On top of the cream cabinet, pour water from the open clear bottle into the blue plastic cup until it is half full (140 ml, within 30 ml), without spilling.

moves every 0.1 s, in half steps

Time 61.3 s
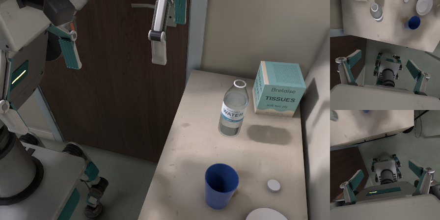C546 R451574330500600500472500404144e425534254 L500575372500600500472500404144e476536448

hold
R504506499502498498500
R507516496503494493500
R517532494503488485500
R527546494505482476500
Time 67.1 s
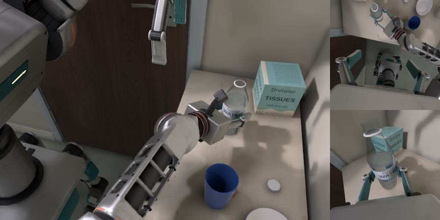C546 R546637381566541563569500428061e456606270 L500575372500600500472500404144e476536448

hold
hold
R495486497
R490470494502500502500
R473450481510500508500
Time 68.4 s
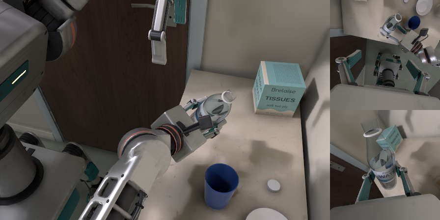C546 R525624366558536573557547432060e446610247 L500574372500600500472500404144e476536448

R438494452540506532500
R445498455540506532500
R452500457541506530500
R459504460541506530500
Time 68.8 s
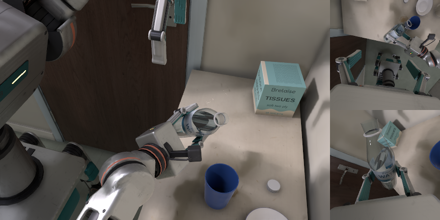C546 R516624358554529579544570443060e437618238 L500574372500600500472500404144e476536448

R468506464539506528500
R477508470534504525500
R487508478529504520500
R493508485524504515500
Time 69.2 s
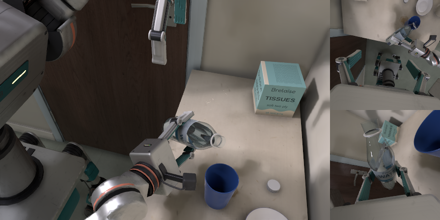C546 R513625354553522582532584457060e430626233 L500574372500600500472500404144e476536448

R498506490517502513500
hold
hold
hold
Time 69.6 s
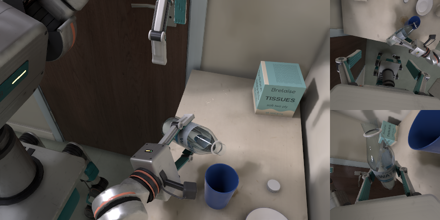C546 R512626353553519583528588462060e428629233 L500574372500600500472500404144e476536448

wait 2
R498504502507500505500
R495508507517500511500
R494512510526502517500
R494514510531502522500
